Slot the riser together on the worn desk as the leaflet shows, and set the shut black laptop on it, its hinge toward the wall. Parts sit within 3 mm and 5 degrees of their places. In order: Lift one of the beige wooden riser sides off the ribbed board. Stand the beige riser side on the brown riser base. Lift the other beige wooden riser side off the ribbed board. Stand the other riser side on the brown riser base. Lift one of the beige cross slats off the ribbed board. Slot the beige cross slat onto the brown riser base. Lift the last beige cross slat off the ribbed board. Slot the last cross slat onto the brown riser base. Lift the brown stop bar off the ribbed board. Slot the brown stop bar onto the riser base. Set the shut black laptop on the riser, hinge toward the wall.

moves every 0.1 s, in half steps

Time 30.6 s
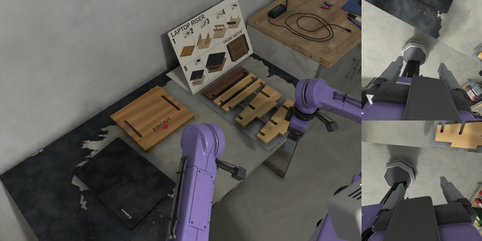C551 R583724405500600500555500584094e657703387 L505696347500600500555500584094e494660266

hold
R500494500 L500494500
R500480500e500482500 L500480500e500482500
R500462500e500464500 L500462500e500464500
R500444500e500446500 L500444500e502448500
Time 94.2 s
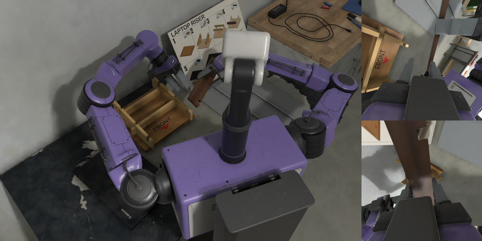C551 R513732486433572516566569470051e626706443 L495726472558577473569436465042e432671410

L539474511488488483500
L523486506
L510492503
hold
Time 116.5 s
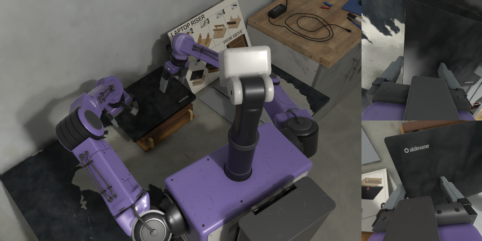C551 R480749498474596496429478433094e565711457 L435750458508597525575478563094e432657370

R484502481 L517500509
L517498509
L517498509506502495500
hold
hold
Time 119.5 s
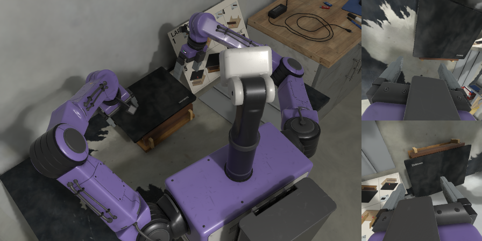C551 R496720485471596494430475433094e583700459 L441720436510596528575475561094e431638342

hold
hold
hold
hold
hold
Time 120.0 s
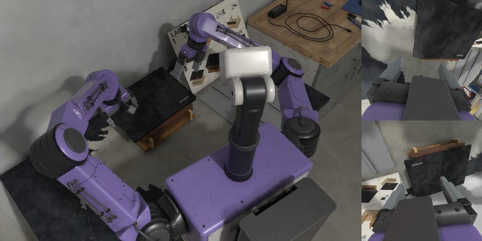C551 R496720485471596494430475433094e583700459 L441720436510596528575475561094e431638342

done
